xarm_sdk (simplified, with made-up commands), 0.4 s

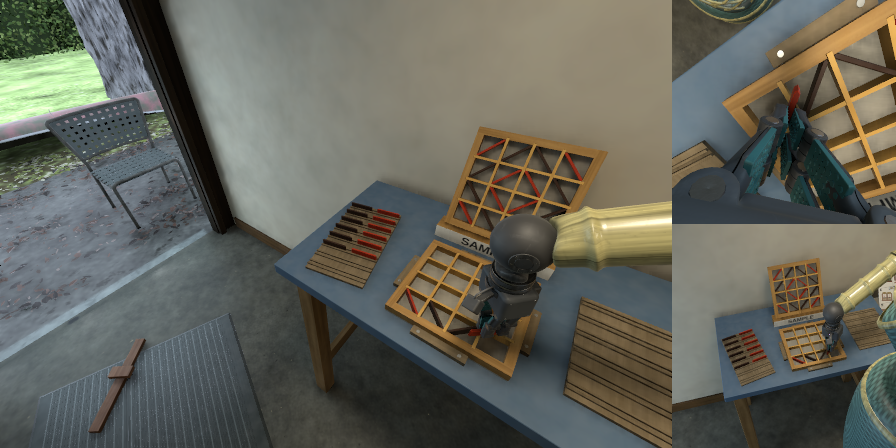R 526 -287 69, 3 -11 -99, 97 22 1, 5. Base. Camera 172 -46 607, 76 13 -64, 14 -99 -4
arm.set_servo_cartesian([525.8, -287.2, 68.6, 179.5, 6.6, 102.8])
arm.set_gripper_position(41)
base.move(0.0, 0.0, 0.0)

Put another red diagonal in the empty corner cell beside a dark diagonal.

arm.set_servo_cartesian([512.0, -306.4, 61.5, 180.2, 7.0, 105.0])
arm.set_gripper_position(0)
base.move(0.0, 0.1, 0.0)
